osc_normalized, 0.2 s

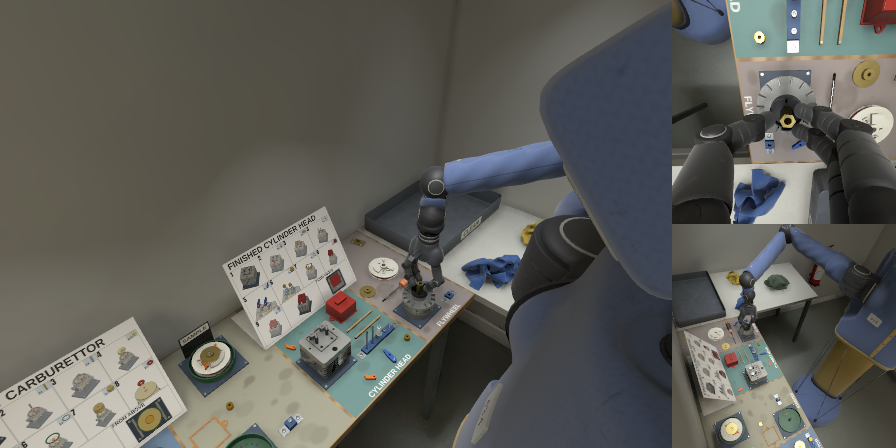R 327 -722 132, 1 0 -100, 89 -46 1, 23, tips 0 -23 177, 15 23 178, -15 22 178. Camera 208 230 1042, 32 -74 -59, -93 -37 -3

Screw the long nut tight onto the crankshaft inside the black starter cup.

[-0.002, -0.013, 0.000, -0.006, 0.005, 0.576, 0.70, 0.000, 0.000, 0.000, 0.000, 0.000, 0.000, 0.000, 0.000, 0.000]
